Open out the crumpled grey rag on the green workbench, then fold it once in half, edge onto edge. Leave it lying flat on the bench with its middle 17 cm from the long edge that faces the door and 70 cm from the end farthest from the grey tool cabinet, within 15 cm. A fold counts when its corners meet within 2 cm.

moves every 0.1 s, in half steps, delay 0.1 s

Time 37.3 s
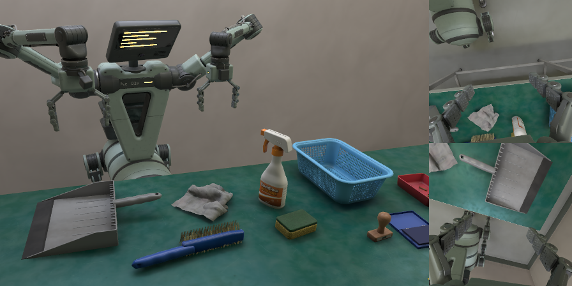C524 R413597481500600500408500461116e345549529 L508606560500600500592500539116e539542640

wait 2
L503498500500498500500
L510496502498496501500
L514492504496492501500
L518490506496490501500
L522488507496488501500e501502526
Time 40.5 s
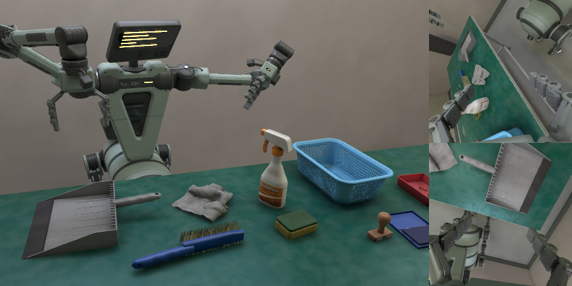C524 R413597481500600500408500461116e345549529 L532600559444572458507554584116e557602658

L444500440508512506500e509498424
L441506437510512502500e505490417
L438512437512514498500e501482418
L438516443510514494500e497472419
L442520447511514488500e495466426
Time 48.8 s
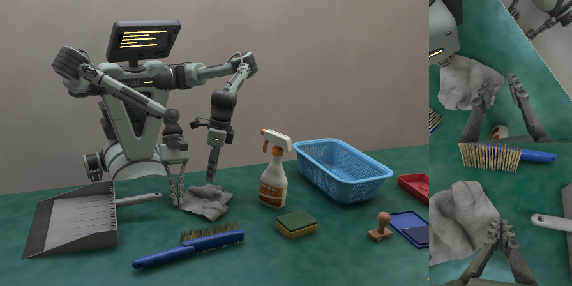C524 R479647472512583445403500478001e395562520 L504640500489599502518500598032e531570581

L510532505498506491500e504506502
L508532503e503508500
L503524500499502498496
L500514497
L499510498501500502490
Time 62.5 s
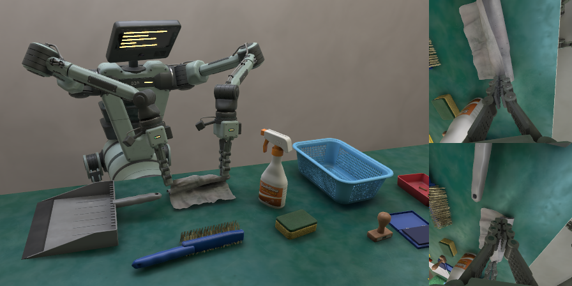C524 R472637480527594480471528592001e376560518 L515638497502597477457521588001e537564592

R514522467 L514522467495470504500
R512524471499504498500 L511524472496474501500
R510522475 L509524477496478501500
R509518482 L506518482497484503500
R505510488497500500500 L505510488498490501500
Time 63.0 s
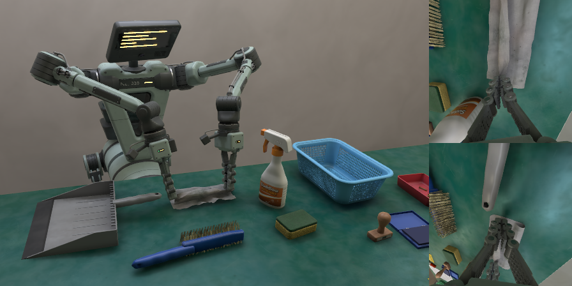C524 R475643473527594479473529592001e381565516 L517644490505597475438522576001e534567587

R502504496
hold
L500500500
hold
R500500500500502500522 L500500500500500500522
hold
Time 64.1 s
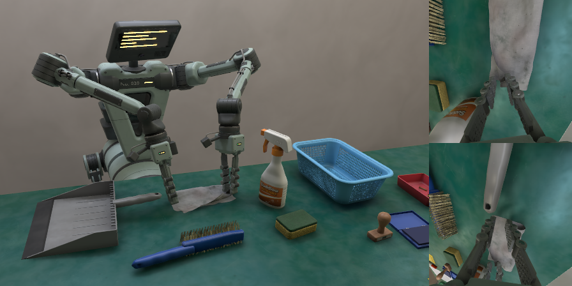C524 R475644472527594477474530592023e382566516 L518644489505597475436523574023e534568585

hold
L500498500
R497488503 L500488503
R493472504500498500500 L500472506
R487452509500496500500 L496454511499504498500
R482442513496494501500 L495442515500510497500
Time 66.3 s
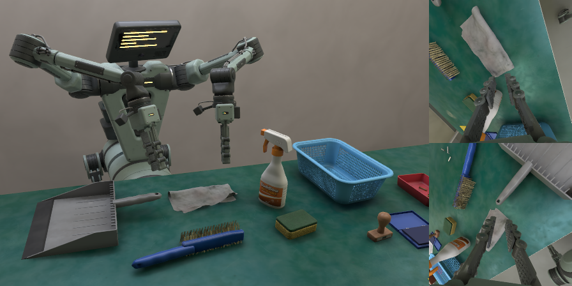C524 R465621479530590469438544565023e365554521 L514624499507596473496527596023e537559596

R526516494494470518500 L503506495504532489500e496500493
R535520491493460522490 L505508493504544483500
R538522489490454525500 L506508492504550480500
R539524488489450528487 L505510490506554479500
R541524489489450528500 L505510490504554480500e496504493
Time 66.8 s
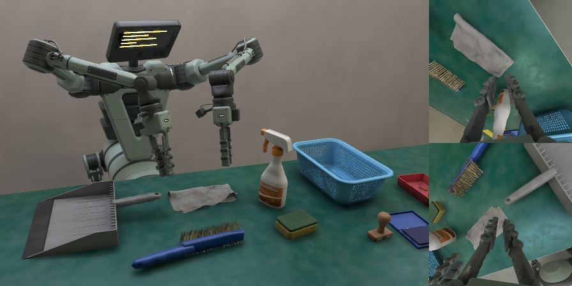C524 R472626477524593472415534541013e377558519 L515626498511596473530522593023e536560594

R541524489489450528500 L506508492504554480500
R539524488489450528500 L506506492506554479500
R539524488490452525500 L505508490506554479500
R536528490490456522500 L505508490503548482500
R529532491491464518500 L505508493501538486500e500502497
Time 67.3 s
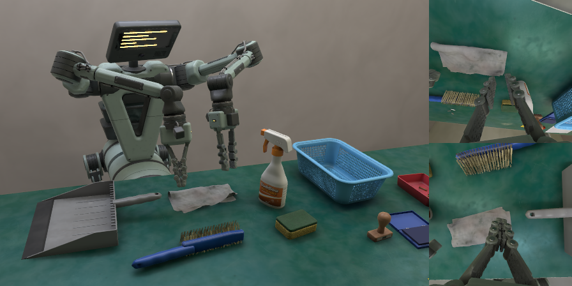C524 R484633473511595472401509490000e399566519 L517628495515595471579506561023e536563592

R518538493495478512500 L503504497502524490500
R507544496498488507500 L499500498502512496500
R503540500 L499500498502506499500
R500534500e502508499 L500500500500502500500
R497522500499500498500 L500500500
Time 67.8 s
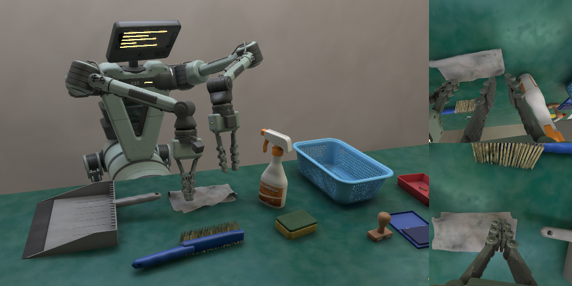C524 R488644472508595470403500474000e404572519 L517629494516594470588500547023e536563592

R496510501
R490504503
R484502506
R481500506
R484496503
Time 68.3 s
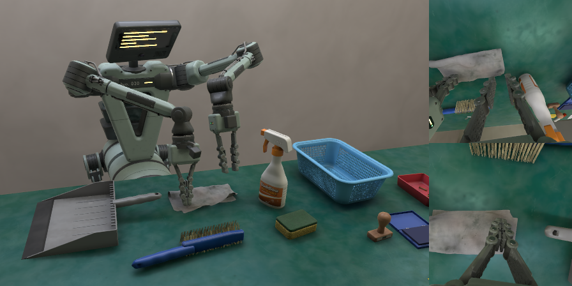C524 R485646473508595470403500474000e400571518 L517629494516594470588500547023e536563592

R490488501
R496476501
R500454503
R500438500
R500444500
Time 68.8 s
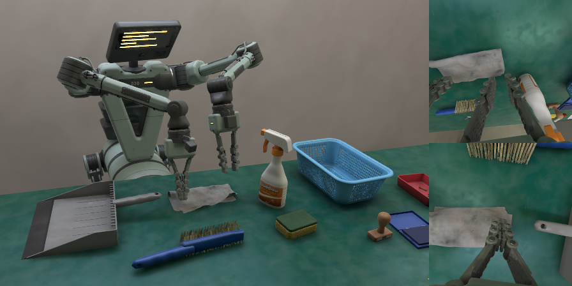C524 R483639473508595470403500474000e398566519 L517629494516594470588500547023e536563592

R500460500
R500480500
hold
R500500500
hold
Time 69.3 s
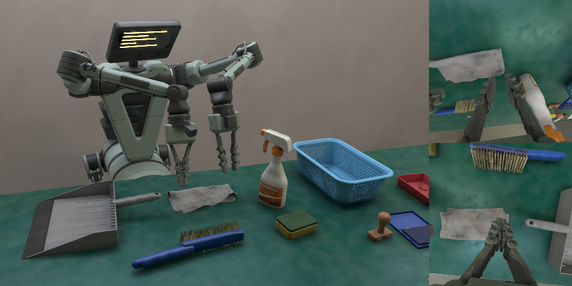C524 R483631473508595470403500474000e398564520 L517629494516594470588500547023e536563592

R502502499
R506514498501500502500
R512530495504500502500
R518546493507500502500
R518554493510500502500
R513550494
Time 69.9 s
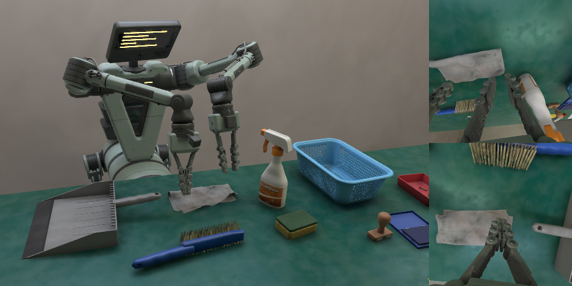C524 R486639472507596474403500474000e402569520 L517629494516594470588500547023e536563592

R507538496503500500500
R503524500
R500514500
R499506498
hold
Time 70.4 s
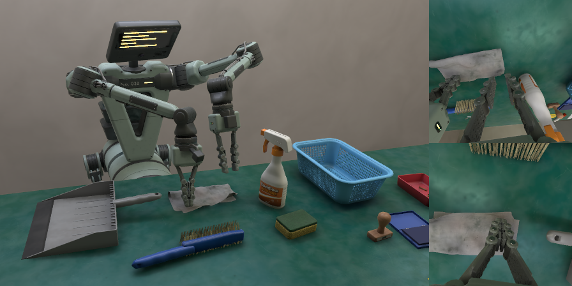C524 R487647471506597476403500474000e406576519 L517629494516594470588500547023e536563592

hold
R498500501
R494500502
R490500503
R487500503
R484500503
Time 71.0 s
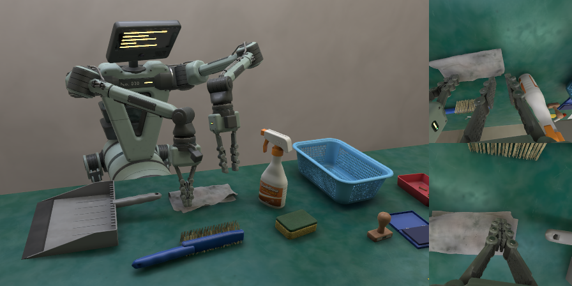C524 R486647472506597476403500474000e403575518 L517629494516594470588500547023e536563592

R484500503
R490500503e492490499
R494500502e496490501
hold
hold
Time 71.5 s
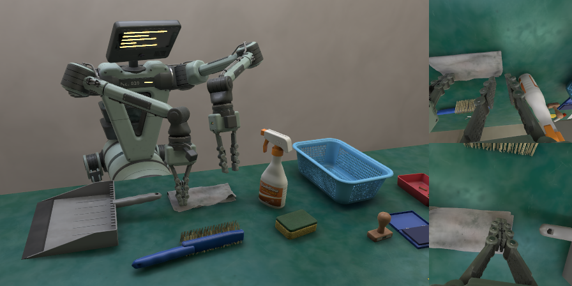C524 R483647473506597476403500474000e401572518 L517629494516594470588500547023e536563592

hold
R500500500
R500496500 L500500500500504497500
R500490500 L498500501500514494500
R500480500 L497498505501530489503
R500472500 L495496507503544482500
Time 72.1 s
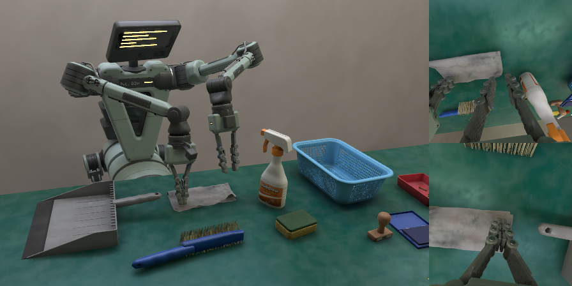C524 R483645473506597476403500474000e400572518 L517629495517593468593496536023e537563593

R500464500 L494496508503554479506e506494513
R499460498 L492498509503560476500
R497460500 L493498511504562473507
R494460500497500500500 L494498508504564473500
R486460496495500497500 L494498508505562472500e509498516
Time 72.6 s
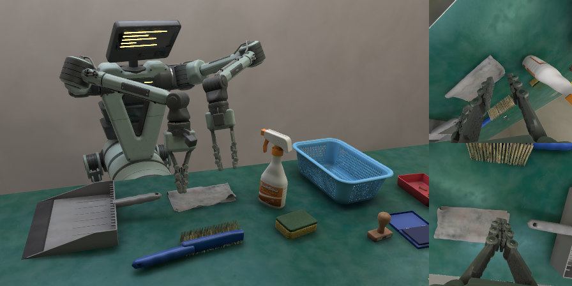C524 R482634473507597476403500474000e399567519 L515628497518590461594472480032e540563597

R474460494490500495500 L495498510505560469500e505492515
R463460490489500493500 L497496508503558466500e505492515
R458458488488500492500 L498496507504558465500e505494515
R454460486485500492500 L498500507504558465500
R453460488485498492500 L497500505503558463500
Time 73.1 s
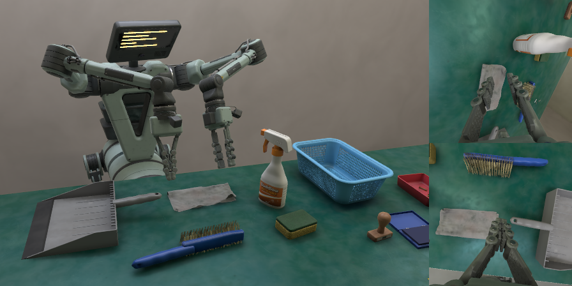C524 R473624470512593466404503474000e388560519 L514628499522586454561451438032e541561600

R453460488488498492500 L498498507503556463500e505492515
R450466485488500492500 L497498505504554462500
R449472480488500492500 L498502504505554459500
R446476477489498493500e434492509 L500508503503552458500
R444480474491496492500e432496510 L501508504504550455500
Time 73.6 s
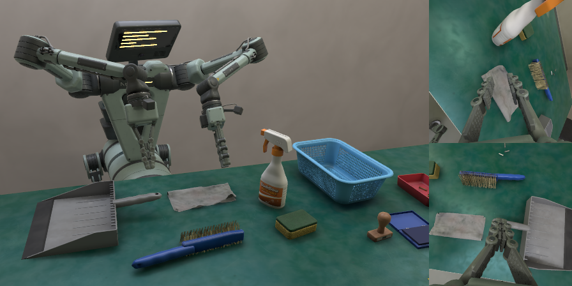C524 R459614466520587455404508472000e368555521 L513628500525579444500442419032e542560604

R444482474491496492500 L501508504502550453500
R447484474492496494500 L500510500502550453500
R455486478493496495500 L502512499504548452500e508514503
R467490486496498495500 L502514496505546451500e509520498
R481496493497500497500 L505518493505544451500e510524497
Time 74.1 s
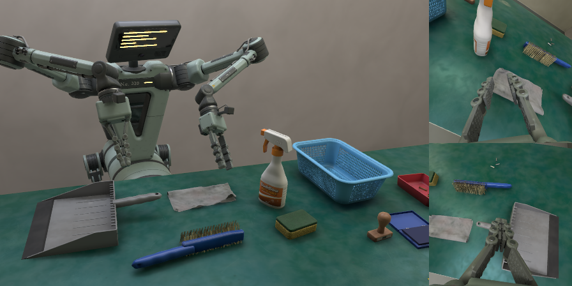C524 R445610459528581449406512467000e349556523 L514631500530567432435462434032e544562606

R493498495 L507518489504542449500e515534495
L507520489504538452500e513532497
L505516490503532461500e506518498
L503512495504524471500e504512499
R500498500 L503508497501514483500e506512500
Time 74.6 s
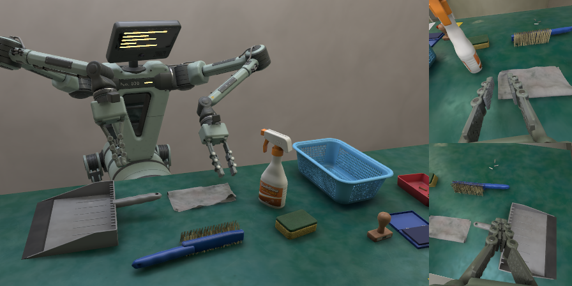C524 R444609458529581448406512468000e348556524 L515636498531557424408497460032e546568605

L502504499e504508502
Le500504500
hold
L500498500500500500500
L500500497500500500497
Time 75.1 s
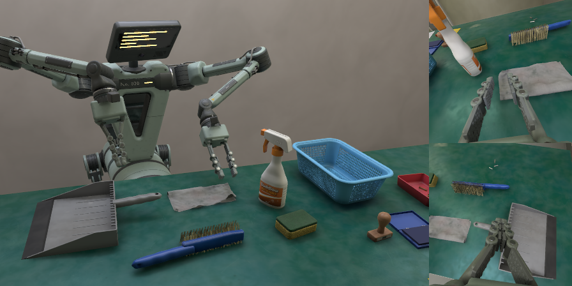C524 R444609458529581448406512468000e348556524 L515636498531556423407500462032e547569605

L500504494
L499508490500500500488
L499512483
L497514479500500500469
L498514476
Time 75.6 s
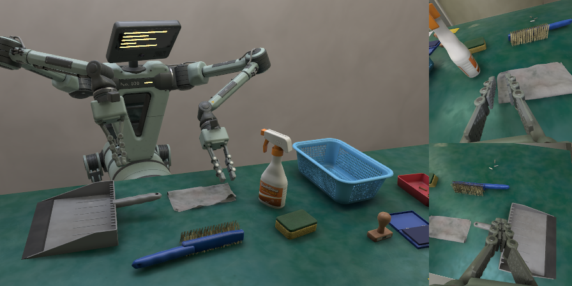C524 R444609458529581448406512468000e348556524 L515639494531556423407500462010e545570602

L499516474
L499518477
L502520480
L504522483
L508522488
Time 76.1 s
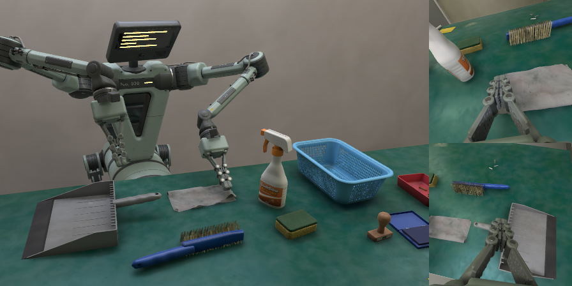C524 R444609458529581448406512468000e348556524 L515644488531556423407500462000e544574596

L512518490
L512512490
L513508491
L515506493
L512506495
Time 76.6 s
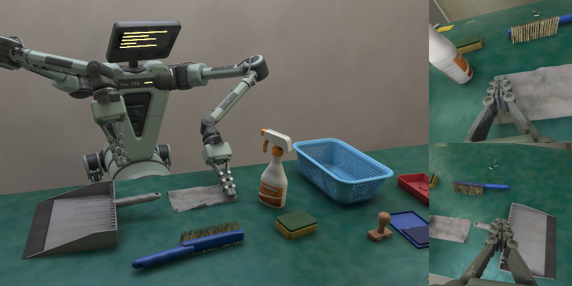C524 R444609458529581448406512468000e348556524 L519647485531556423407500462000e544576595

L507506496
hold
L504506499
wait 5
L503498500
L503490503
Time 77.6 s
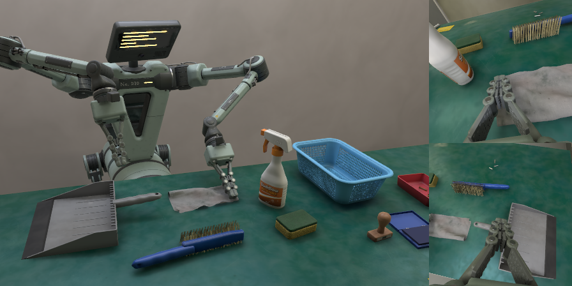C524 R444609458529581448406512468000e348556524 L520647485531556423407500463000e544576595

L498476510
L493466522500500500525
L486466539
L480474551500500500532
L482484547e508484525
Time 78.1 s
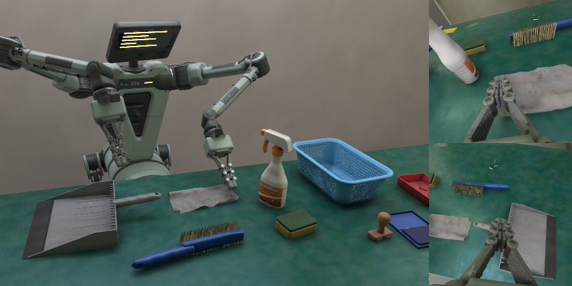C524 R444609458529581448406512468000e348556524 L518641490531556423407500463000e545573600

L487492534
L494496518
hold
hold
hold
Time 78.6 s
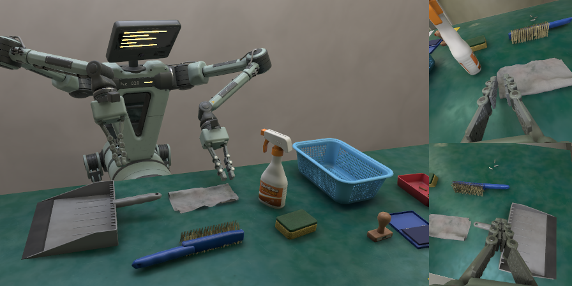C524 R444609458529581448406512468000e348556524 L515638498531556423407500462028e547570604

hold
hold
R515506505503500503500
R532512512506502508500
R557522520512502511500
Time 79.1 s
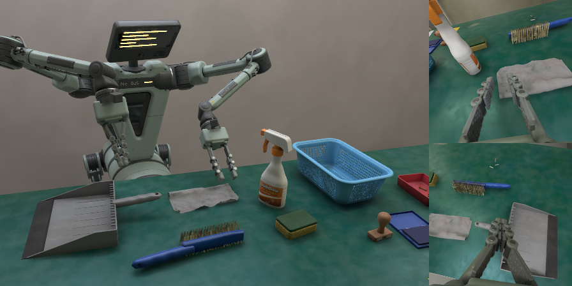C524 R447610460526583450406511468000e353555523 L515638498531556423407500462032e547570604

R576530527516504513500
R588536533519506516500
R592538534517504517500e627506495 L500502500
R590546531517504514500e622518498 L502504499
R582554525518504511500e611534500 L505506496
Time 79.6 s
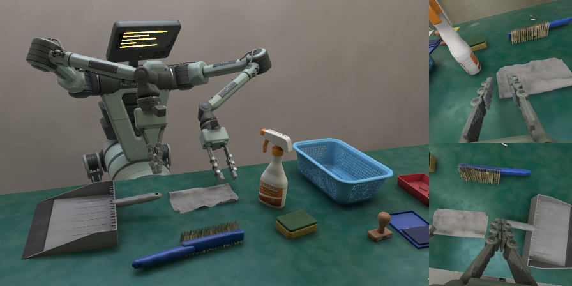C524 R470621468511593464404502474000e384557520 L515639498531556423407500462032e547571604

R570568517515502508500e594546499 L505510493
R559574510515500505500e575554499 L506514492
R541570505511500504500 L506518492
R525562502506498500500 L503522495
R511552501 L502524499
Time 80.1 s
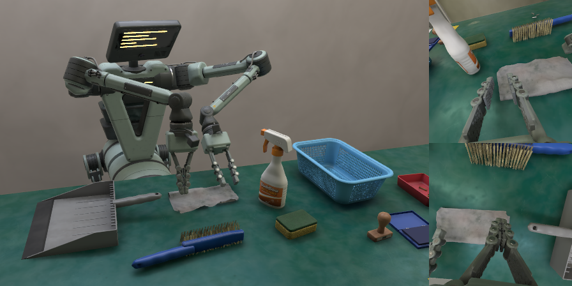C524 R485639471506597476403499474000e404571520 L517643496531556423407500462032e547573603

R502542499 L500524500e505522496
R500530500 L500520500e506526498
R498520501 L498514501e507528499
R494508502 L498508504
R491504505 L497508505
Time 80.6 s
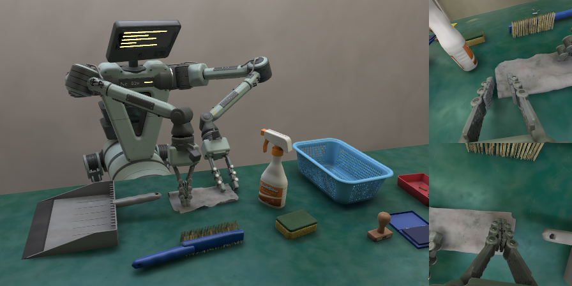C524 R485647472506597476404500474000e403574518 L517647496531555423407499462032e549579602

R491500505 L495508507
R492498506 L494508508
R495496504 L495508507
R497492503 L494508505503500500493
R498480501 L493508504
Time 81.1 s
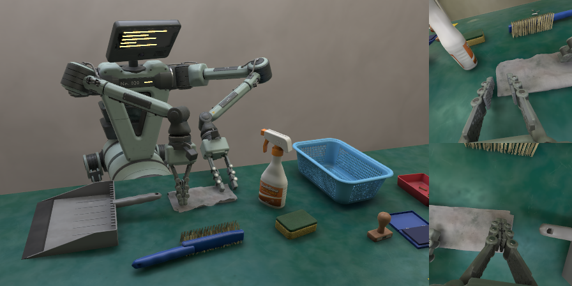C524 R483646473507597476404500474000e401572518 L516647497531555423407499462032e549579602

R500468500 L491508502503500500485
R499458498 L490508501
R499454498 L490508501503502500473
R497452497 L492508499
R495452497 L492508499503500500500
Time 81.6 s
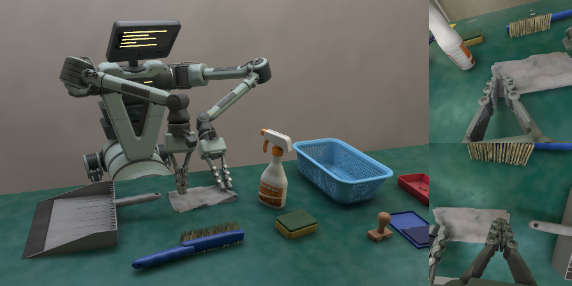C524 R482635473507597476404500474000e400567519 L514647496531555422407500463002e548579600

R492460497 L493506498
R492472497 L490506498
hold
R499496498
hold
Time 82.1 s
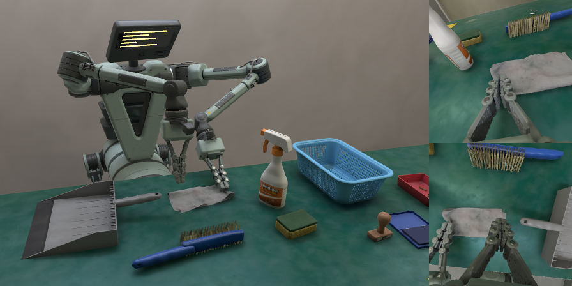C524 R481628472507597476404500474000e398565520 L513647496532555423408500462002e547579599

hold
R502506499503508500500
R502512496504518499500
R502520490507528499500
R501526486510538499500
R500530484510546499500
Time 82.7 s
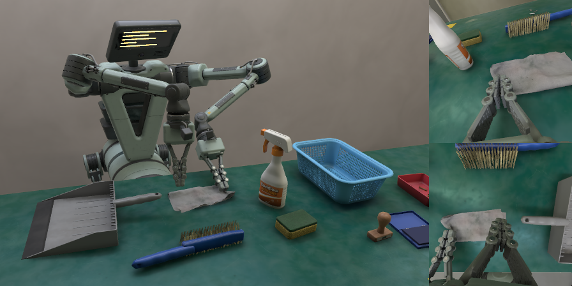C524 R481631471503598480401501490000e401567520 L513647496532555423408500462002e547579599

R500530484510548499500
R503532485512548498500
R503532485512546498500
R501532486510538499500
R499532490506530500500
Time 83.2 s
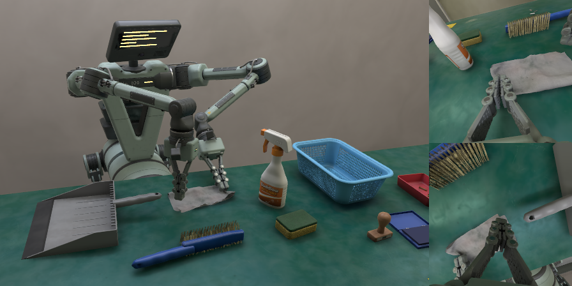C524 R481640466497600492407500537000e415579523 L513647496532555423408500462002e547579599

R500532494503518500500
R502530496502508499500
R502524499
R501518502
R503510503
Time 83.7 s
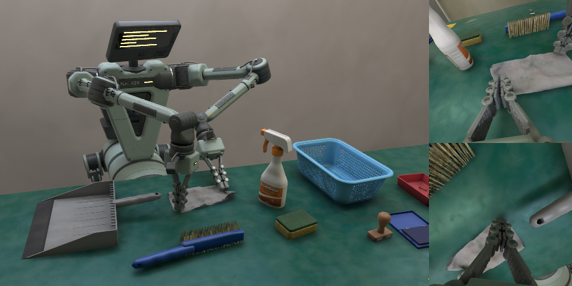C524 R481647466497600494411500546000e417583523 L513647496532555423408500462002e547579599

R504504505
R505502509
R506502510
R505502509
R504502507
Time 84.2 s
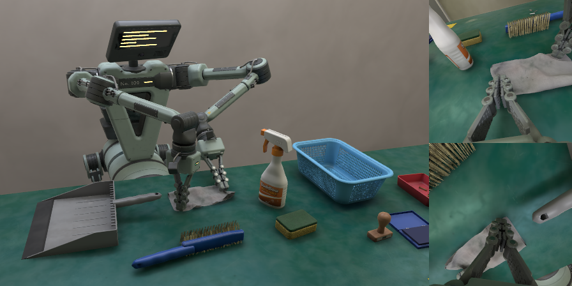C524 R483647468497600493411500545000e416583522 L513647496532555423408500462002e547579599

hold
R497502500
R492502497
R488502495
R485502495
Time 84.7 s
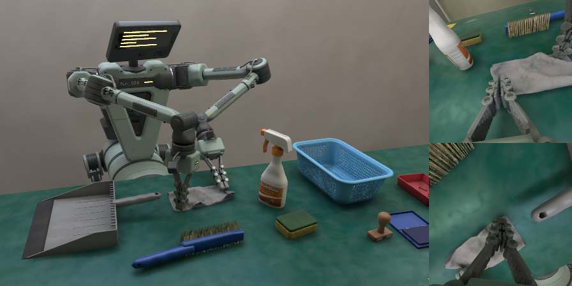C524 R481647468497600493411500545000e414582521 L513647496532555423408500462002e547579599

R484502493
R488502495
R490500495
R495488497e500486503
R497470500498498501500
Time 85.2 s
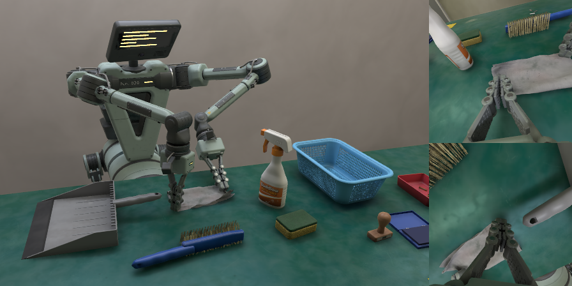C524 R478647467497600494411500545000e411581520 L513647496532555423408500462002e547579599

R497446497492490499500
R494430492485482497500
R491424489480474496500
R491428487478470495500
R492446488480476496500
